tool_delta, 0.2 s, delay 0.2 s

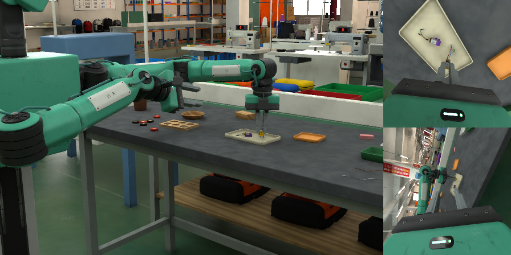R 11 256 1409, 76 26 59, 12 84 -53, 36. L 234 415 1635, -1 100 -1, 100 1 -2, 10. Camera 458, 0 24 97, 100 1 0

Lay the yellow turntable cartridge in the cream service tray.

R500500500 L487500517500500500490
